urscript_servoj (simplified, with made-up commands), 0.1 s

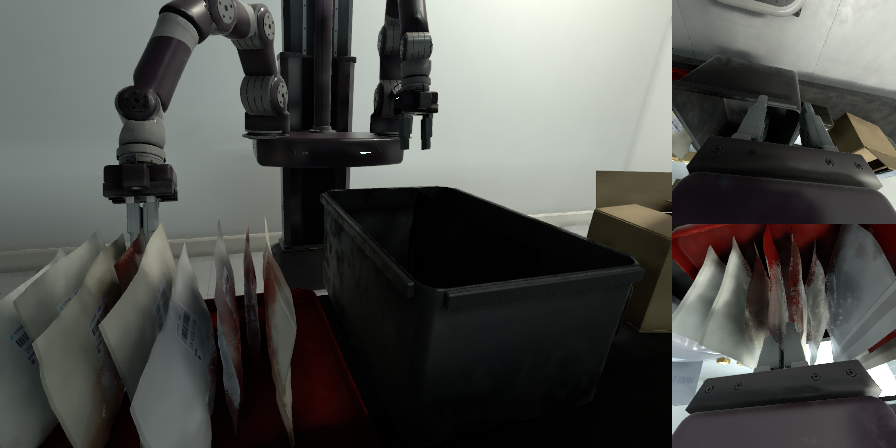R joints 35 18 59 65 55 21 -85, 508 -418 184, 51 1 -86, -2 100 0, 9. L joints -11 -9 7 148 -6 23 17, 286 152 310, 19 0 -98, -1 100 0, 47. Torso joints 354. Camera 1060 -272 394, -91 27 -32, 27 96 3
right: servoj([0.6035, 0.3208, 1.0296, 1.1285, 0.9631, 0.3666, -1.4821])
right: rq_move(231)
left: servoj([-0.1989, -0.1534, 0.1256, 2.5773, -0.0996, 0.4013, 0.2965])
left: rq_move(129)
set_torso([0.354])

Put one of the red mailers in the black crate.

right: servoj([0.6033, 0.3037, 0.9884, 1.1676, 0.9194, 0.3782, -1.4356])
right: rq_move(241)
